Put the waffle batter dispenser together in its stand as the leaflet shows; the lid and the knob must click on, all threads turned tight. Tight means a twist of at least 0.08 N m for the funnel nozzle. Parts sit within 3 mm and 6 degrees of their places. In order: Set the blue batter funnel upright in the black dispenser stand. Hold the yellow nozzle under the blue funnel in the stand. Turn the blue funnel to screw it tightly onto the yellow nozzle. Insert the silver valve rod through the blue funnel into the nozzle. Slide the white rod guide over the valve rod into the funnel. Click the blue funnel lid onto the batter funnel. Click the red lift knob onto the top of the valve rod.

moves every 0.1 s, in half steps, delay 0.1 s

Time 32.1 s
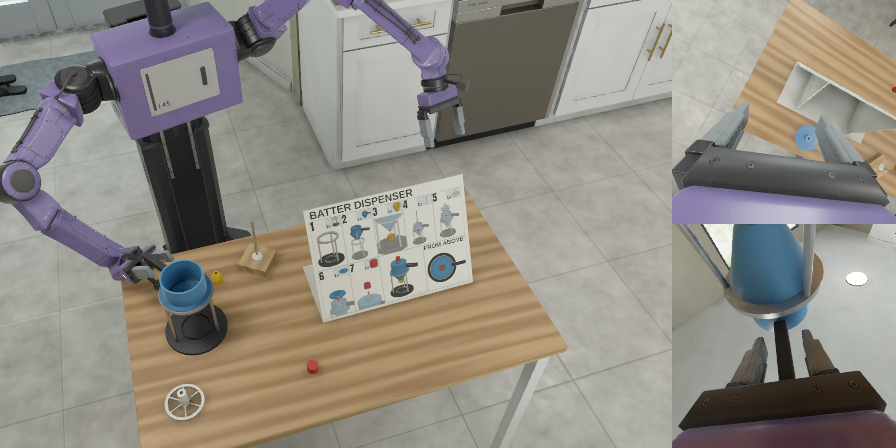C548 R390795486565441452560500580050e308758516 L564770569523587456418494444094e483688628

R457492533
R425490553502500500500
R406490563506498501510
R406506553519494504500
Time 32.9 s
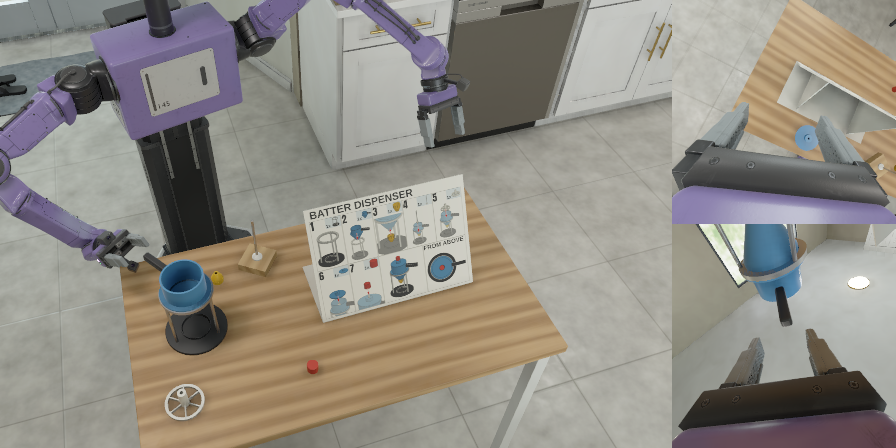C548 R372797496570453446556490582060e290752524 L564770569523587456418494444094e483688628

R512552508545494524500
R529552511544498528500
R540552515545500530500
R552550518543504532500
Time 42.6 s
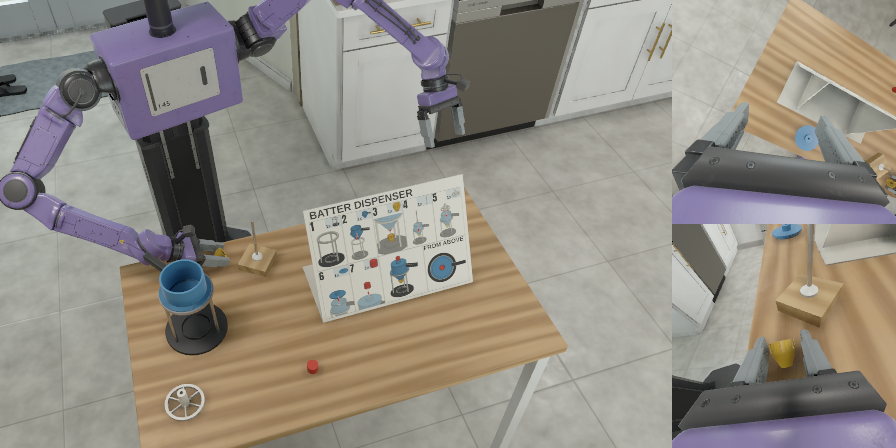C548 R417842533580551531537499407046e297782534 L564770569523587456418494444094e483688628

hold
hold
hold
hold
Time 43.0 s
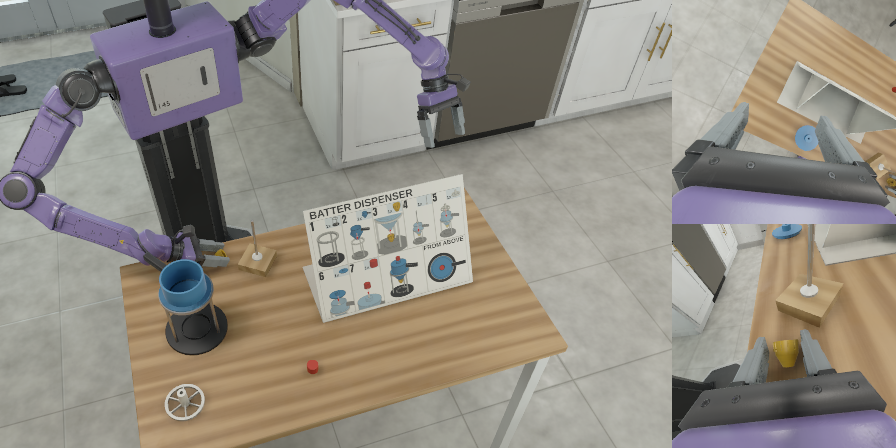C548 R417842533580551531537499407046e297782534 L564770569523587456418494444094e483688628

hold
hold
hold
hold
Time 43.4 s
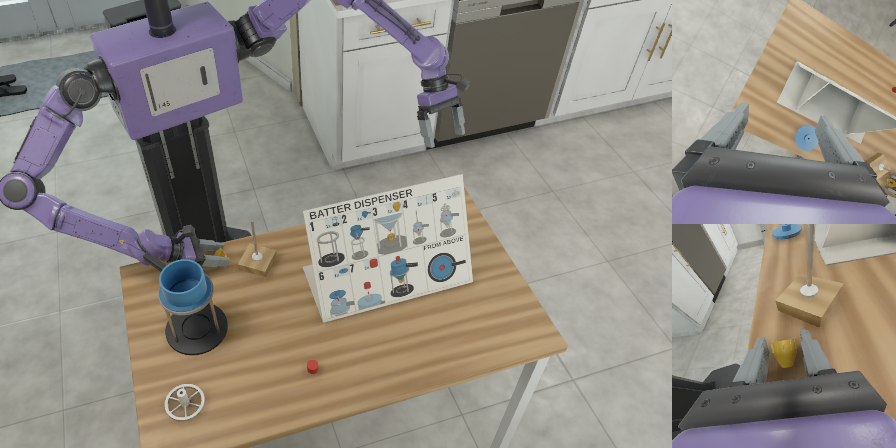C548 R417842533580551531537499407046e297782534 L564770569523587456418494444094e483688628

hold
hold
R498500500497500507500
R498500500494498513500
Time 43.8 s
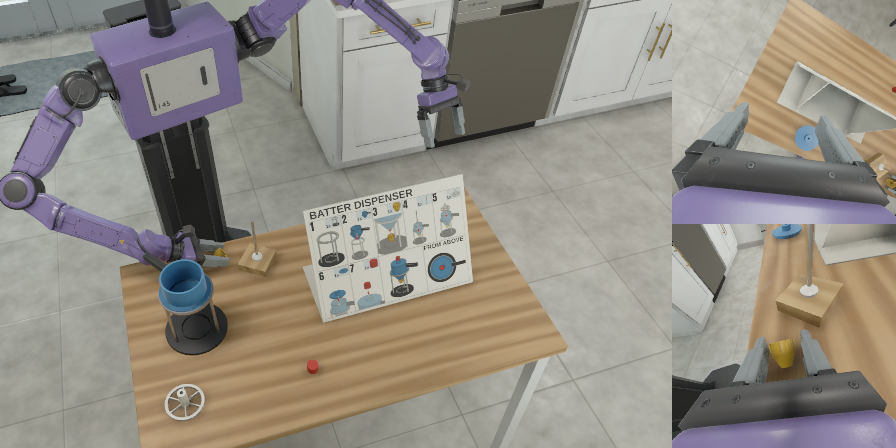C548 R417842533580551531537499407046e297782534 L564770569523587456418494444094e483688628

R496498499490498522500
R494498499488496531500
R491500498485496536500
R491502498483496540500
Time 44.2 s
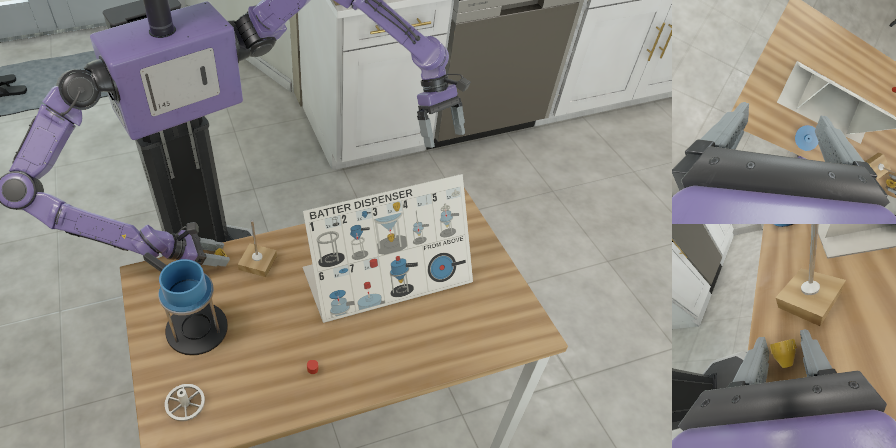C548 R416842533575559530538499407046e298779531 L564770569523587456418494444094e483688628

R491504496482496542500
R491506494482496542500
R490506492481498540500
R491506494485498536500
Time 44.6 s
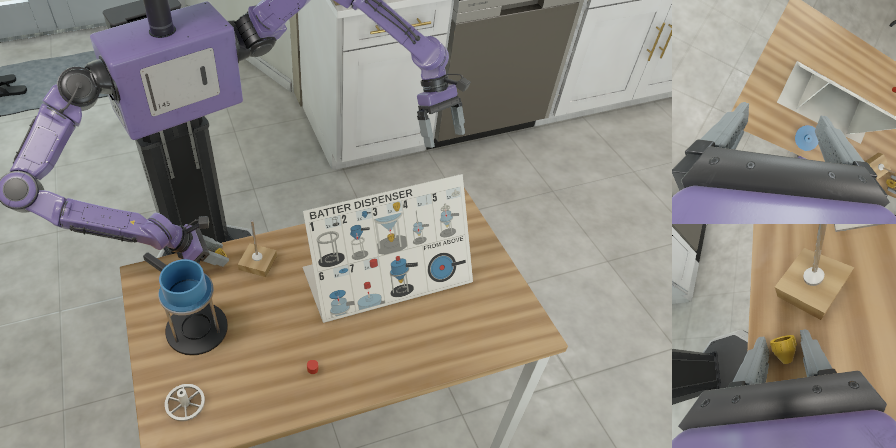C548 R415843532559576526540500408046e303775526 L564770569523587456418494444094e483688628

R493504495487498529500
R493504497490498522500
hold
hold
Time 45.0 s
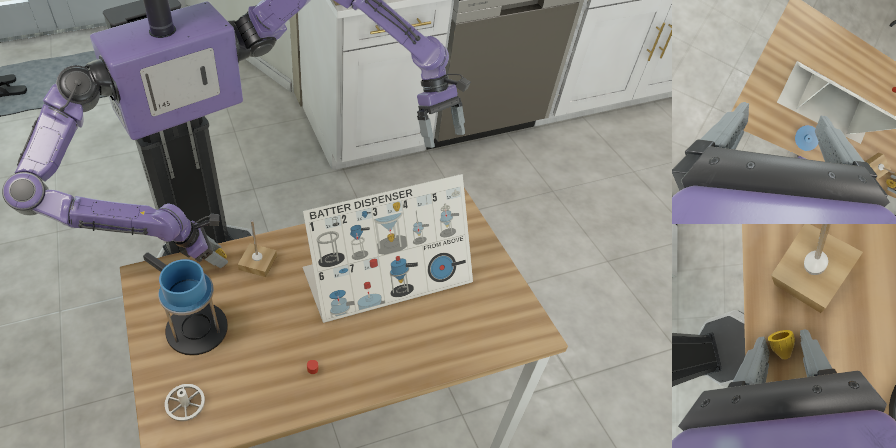C548 R414844531545587520541500409046e308773522 L564770569523587456418494444094e483688628

hold
R498502500500500502460
R500502500500500500460
R500502498500500500469
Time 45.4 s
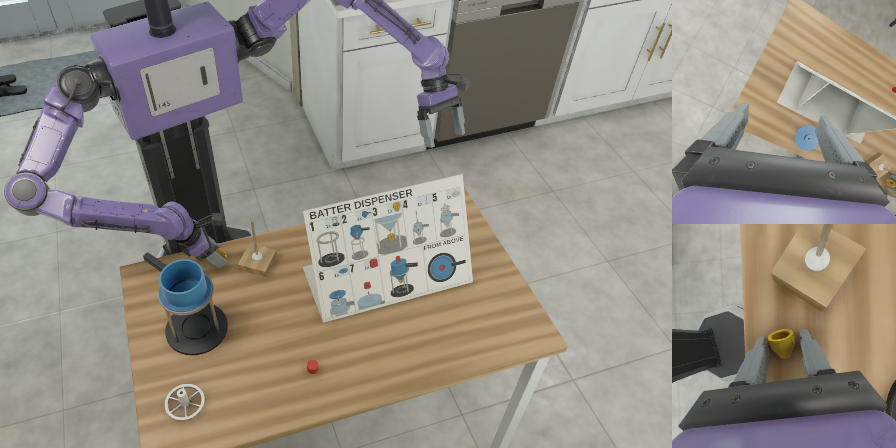C548 R413844532542589519542500409031e309773522 L564770569523587456418494444094e483688628

hold
R500496500
R500474500e496496499
R500448502e491486496
R500430502e491480494
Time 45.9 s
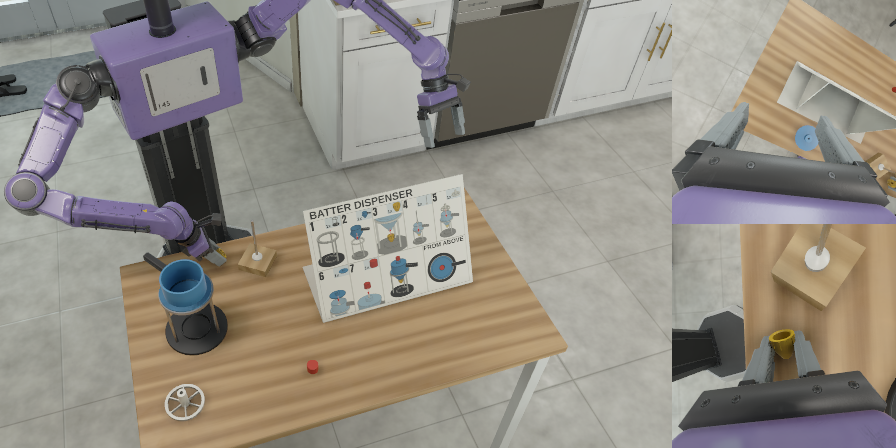C548 R413843531542589519542500409030e309773522 L564770569523587456418494444094e483688628

R500428500
R500448500
R500470500
hold
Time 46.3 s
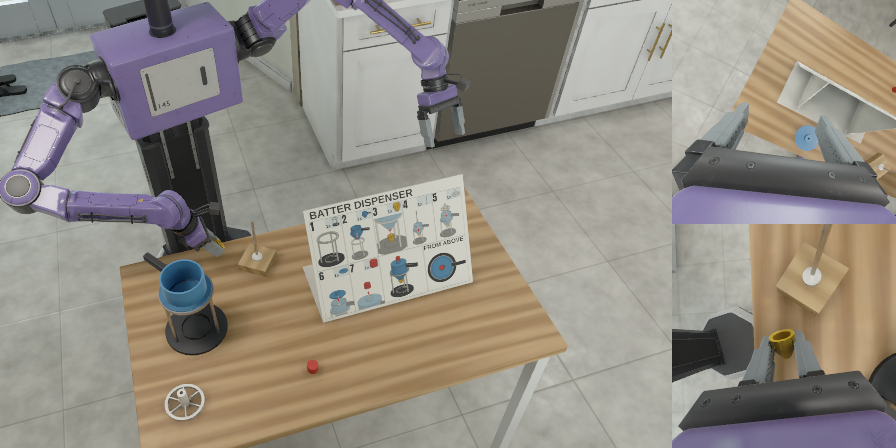C548 R413833532542589519542500409030e307769521 L564770569523587456418494444094e483688628

hold
hold
hold
R507498513503500493500 L478494490500506498500
R514494528507500484500 L453490479502514498500
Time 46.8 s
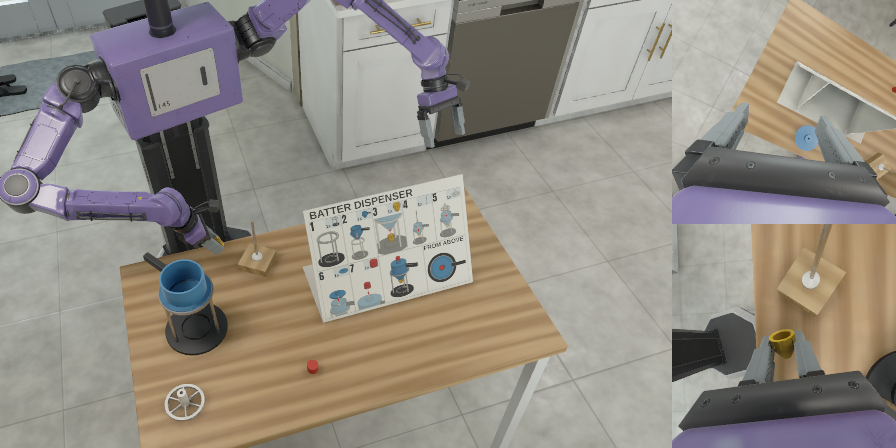C548 R413831531542589519542500409030e307769520 L564770569523587456418494444094e483688628

R521488545513500473500 L423482460501520496500
R525480556517500462500 L402476448503524495500
R526472562520500457500 L387474434504526497500
R529462566521500453500 L382474427506526497500
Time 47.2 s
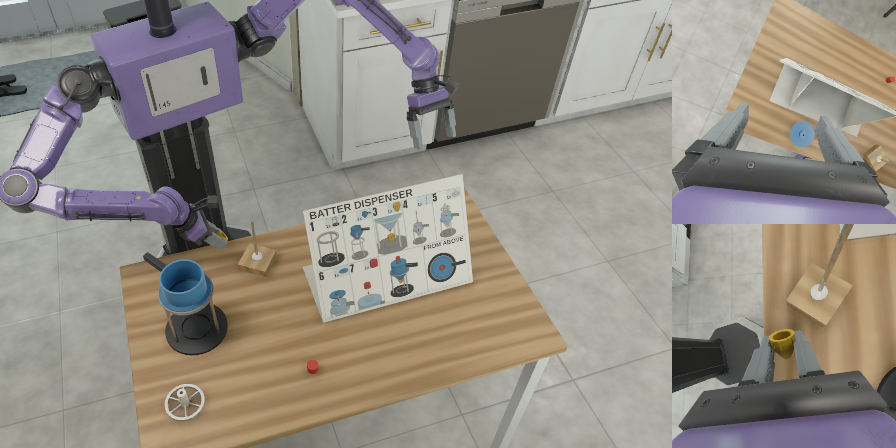C548 R416830537551582523542500409030e305770522 L555768564521587455413495451094e478684628

R531456565522500455500 L384478427506526499500
R533450565522500457500 L390482430506524501500
R529454555517500464500e484524523 L409486440507520503500
R525458546515502471500 L428490453505516503500
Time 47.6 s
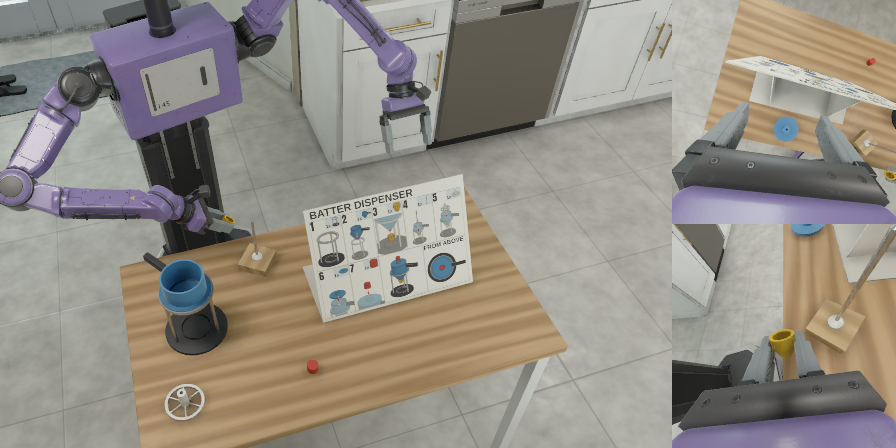C548 R421824547569565532542500409030e300773526 L537765553516588455407498463094e469679625

R516472529508502480500 L455494470
R509484517
hold
hold
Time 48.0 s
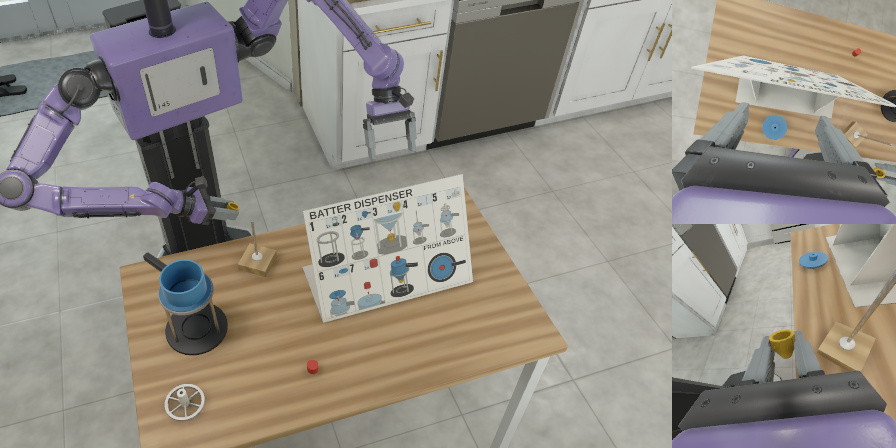C548 R424819553577553535541500409030e299776529 L528763547512589456405498469094e465678622

hold
hold
B501500497
B503500488
B506500475
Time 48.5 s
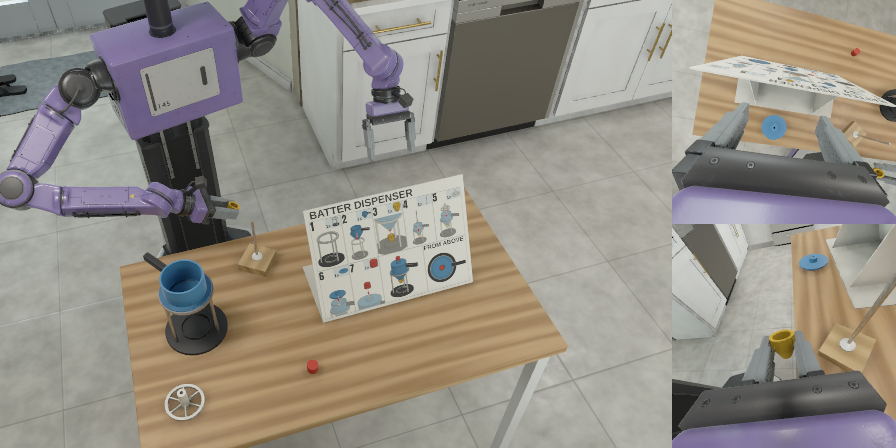C548 R424819553578553535541500409030e299776529 L527763547512589456405498470094e465678622

L499500496 B510500461
L497500494 B513499449
L497500493 B516499438
B518499429
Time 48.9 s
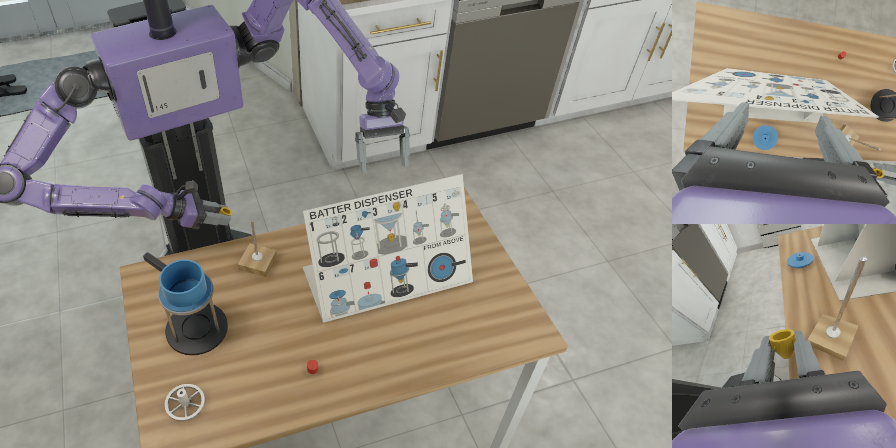C548 R418818546581553527532500405030e291776533 L521763530507589455402497479094e465678610

R498500498 B520499423
L498500498 B521498418
B521498417
B521498418
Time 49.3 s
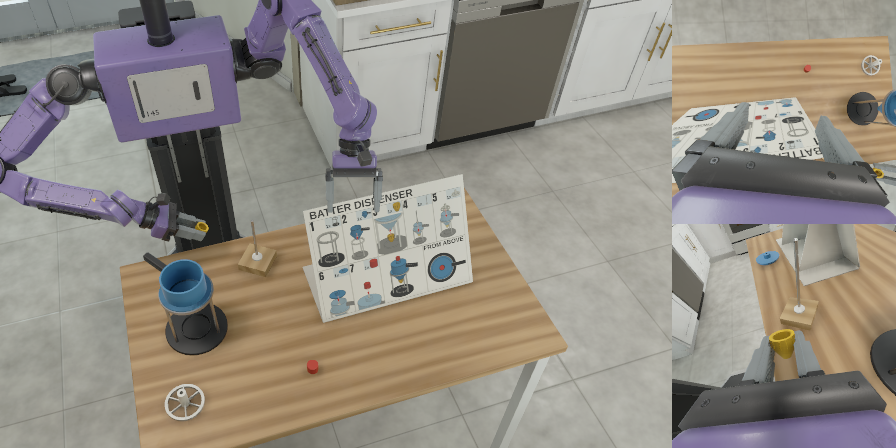C548 R403819531584553510512500401030e276776546 L500763494498589454400497500094e463678585

B521498422
B520499426
B517499434
B514499444
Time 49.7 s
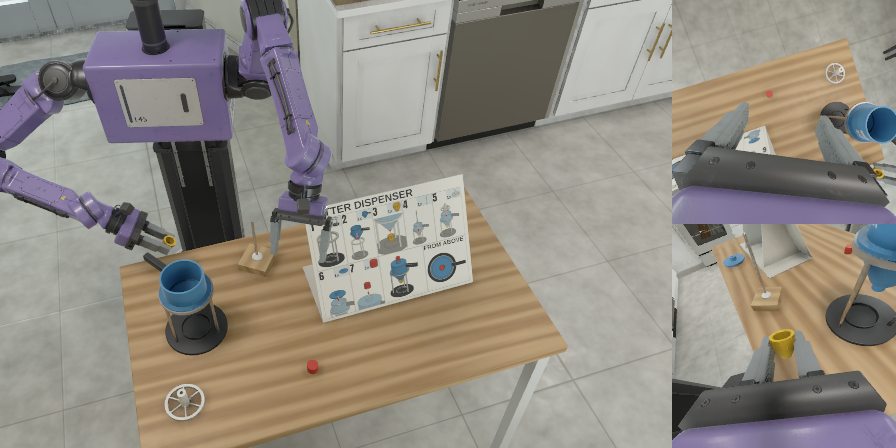C548 R384819520585553491489500401030e263776563 L470763462488589456402498522094e454678559

L503498504 B511499454
B508499468
L505498503 B505500481
R502500502 L505500503
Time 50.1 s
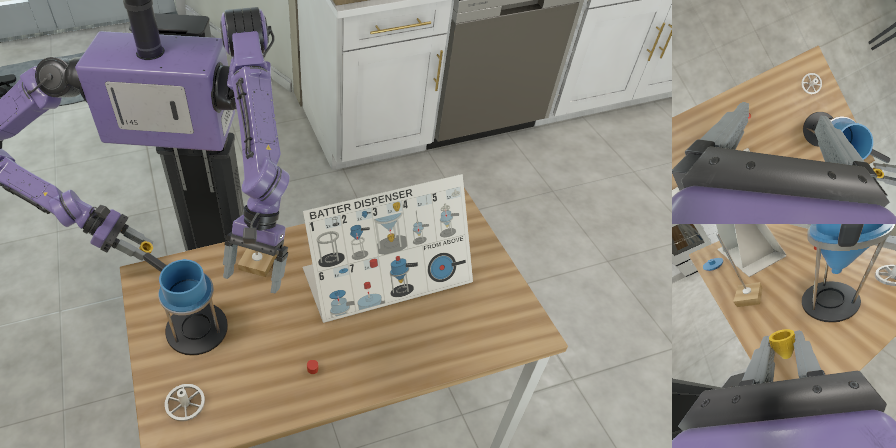C548 R371819516583553480476500403030e258776574 L449763447482589458406498535094e446678545

R504500501 L507500503
hold
hold
hold
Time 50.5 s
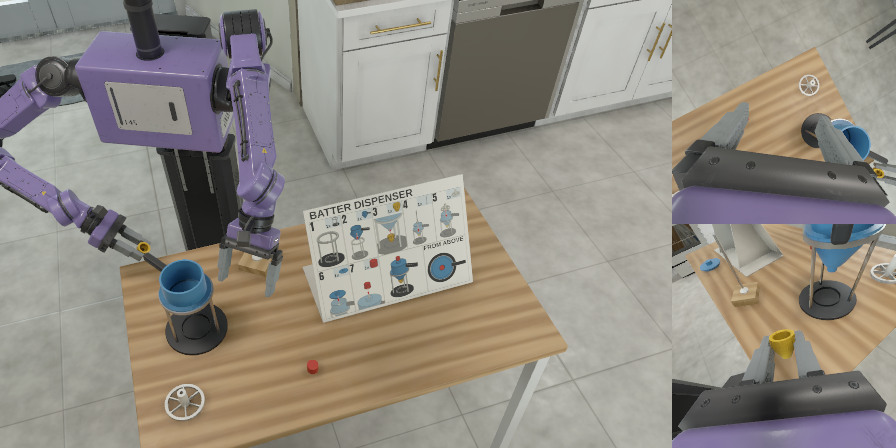C548 R370819515582553479475500403030e257776575 L448763446482589458407498536094e445678544

L498500500
hold
hold
R506502478499500496500 L478508512504506499460
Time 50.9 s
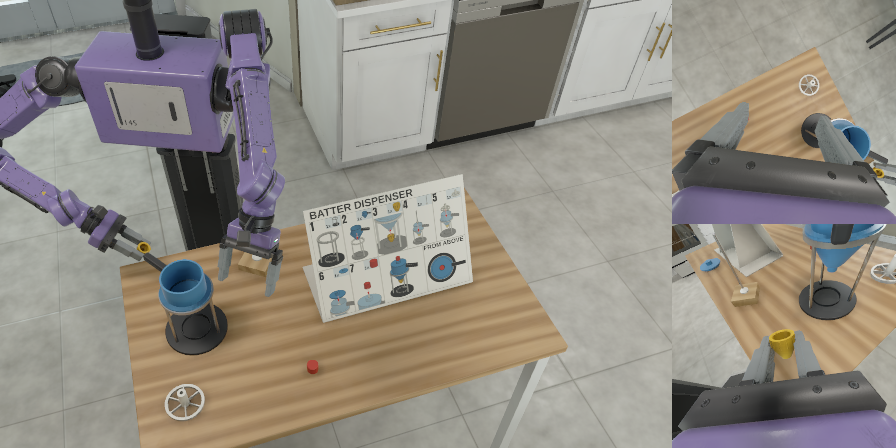C548 R370819515582553479475500403030e257776575 L447763446482589458407498536094e445678544

R513506453498500488500 L452518526510512498460
R522510416496500480500 L417530543516520497460
R530512392493500473500 L390538554520524496460
R534510381491500463500 L371540560520528498460
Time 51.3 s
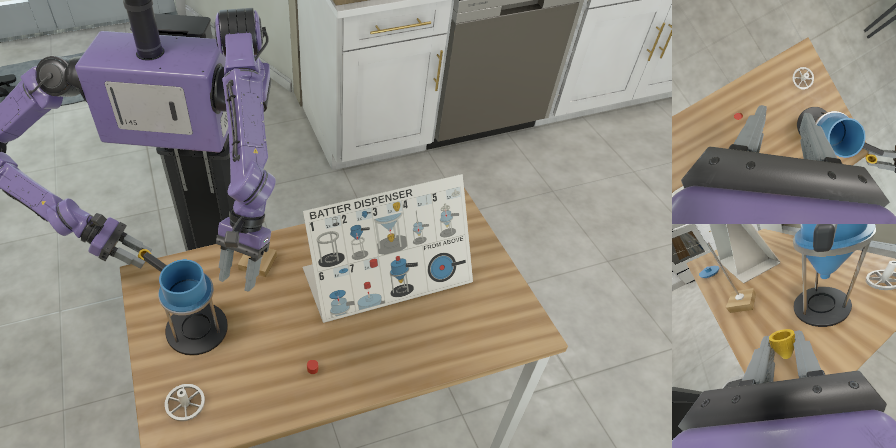C548 R373820508585547479475501403030e260779572 L440766450480591464409497542034e443678544

R534508383490502457500 L362542564518530499481
R529508399488502451500 L357542563514532499500
R524508414488504449500 L355542561510534498500
R518512433488502451500 L355540559506534499500
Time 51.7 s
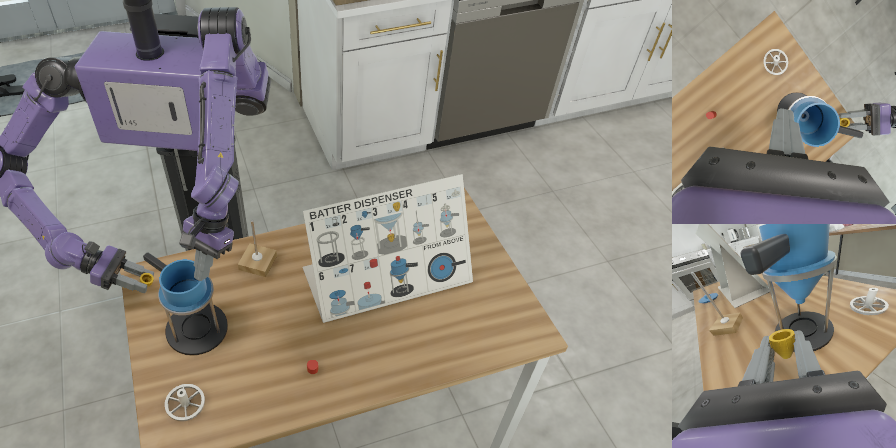C548 R378821490594526477476501403030e272790567 L419773460477594476417494555000e435677545

R520518445489504453500 L354540557502532500500
R539524458491502465500 L356538557496532499500
R563528465493502475500 L360538556490532500500
R584530471496502489500 L381546550485528499500
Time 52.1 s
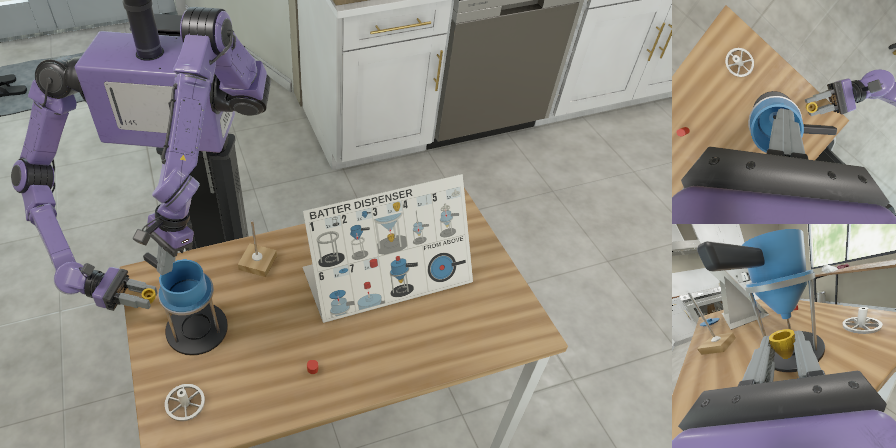C548 R381824481597502476476501403030e288800567 L396779469474595480428494569000e427678546

R593528474 L406556541485522499500
R590524478498502500500 L442572528490514500500
R580518480 L471580518
R566514483 L493576526
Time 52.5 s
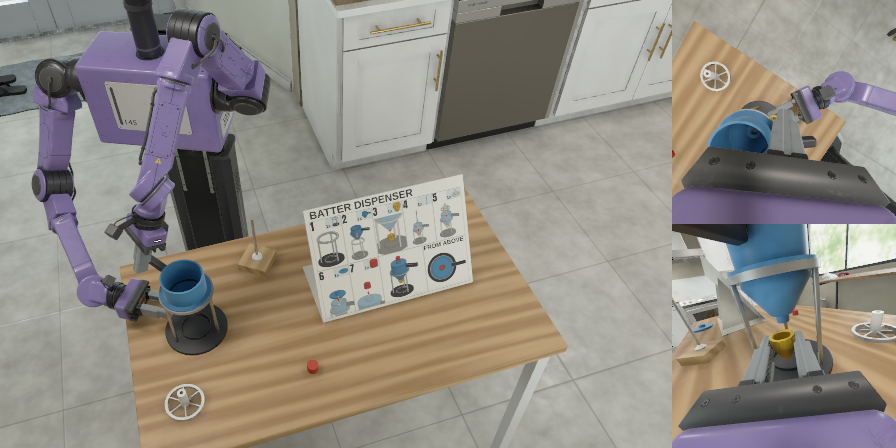C548 R395828477597498475475500403030e302803561 L382788475473593477436500577000e420680546

R558508485 L508562543
R551504488 L523538567
R545500491 L538518582
R531500494 L555506583
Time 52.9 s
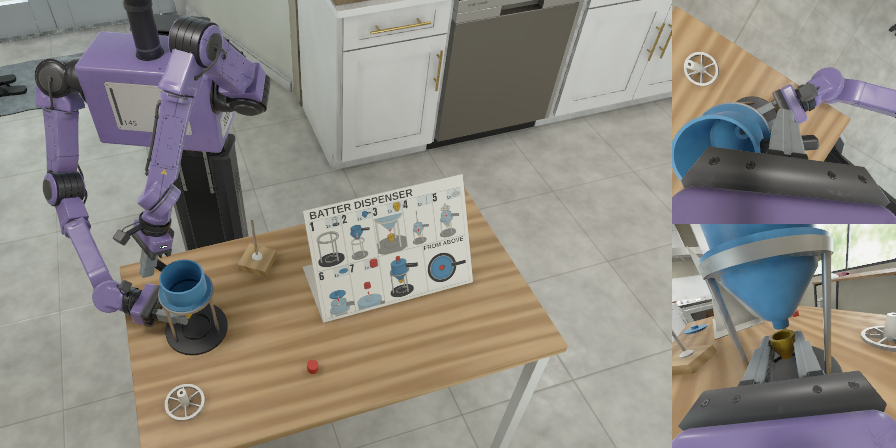C548 R404829475597499475475500403030e311802557 L383797481472593477437500577000e421682542

L570502578
L586502563
L595500547
L601502529
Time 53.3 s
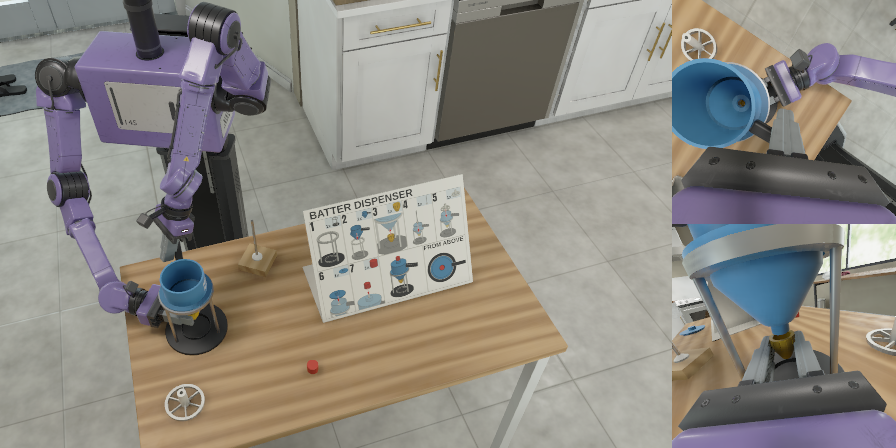C548 R407829474597499475475500403030e314801556 L394797493472593476437500577000e431677546

L604502512
L604502490
L599502475
L584502463e553510492
